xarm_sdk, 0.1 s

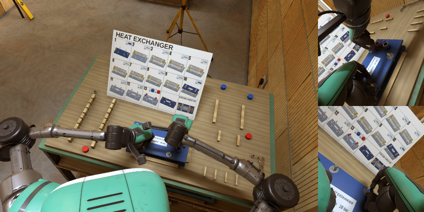R 498 -60 78, 6 -5 -100, 100 1 6, 2, tips 17 34 106, 18 57 107, 7 45 63, -10 43 56, -22 42 51. L 404 48 79, 2 3 -100, -87 50 0, 3, tips 18 -33 107, 19 -57 108, 7 -45 64, -10 -42 57, -22 -42 52. Base. Camera 14 -89 907, 58 13 -81, 26 -96 4
right.set_servo_cartesian([497.9, -59.9, 77.8, 176.8, 2.7, 90.2])
right.set_gripper_position(20)
right.move_thumb(17.0, 33.7, 106.3)
right.move_index(18.5, 57.0, 107.2)
right.move_middle(6.5, 44.8, 62.5)
right.move_ring(-9.8, 42.7, 55.6)
right.move_little(-21.7, 41.9, 50.6)
left.set_servo_cartesian([403.5, 48.4, 78.5, -179.7, 2.0, -119.9])
left.set_gripper_position(25)
left.move_thumb(17.8, -33.1, 106.7)
left.move_index(19.2, -56.9, 107.9)
left.move_middle(6.7, -45.0, 64.2)
left.move_ring(-9.9, -42.5, 57.3)
left.move_little(-21.9, -41.6, 52.0)
base.move(0.0, 0.0, 0.0)

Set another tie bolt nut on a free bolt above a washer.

right.set_servo_cartesian([498.2, -59.9, 73.5, 176.9, 2.6, 90.2])
right.set_gripper_position(0)
right.move_thumb(17.4, 38.4, 103.6)
right.move_index(19.5, 50.0, 104.2)
right.move_middle(6.5, 44.8, 62.4)
right.move_ring(-9.9, 42.9, 55.3)
right.move_little(-21.3, 41.9, 50.7)
left.set_servo_cartesian([403.7, 48.5, 75.2, -179.8, 2.0, -119.9])
left.set_gripper_position(0)
left.move_thumb(17.8, -37.1, 104.7)
left.move_index(19.8, -52.2, 105.6)
left.move_middle(6.7, -45.1, 63.9)
left.move_ring(-10.0, -42.5, 57.0)
left.move_little(-21.8, -41.7, 52.1)
base.move(0.0, -0.1, 0.0)
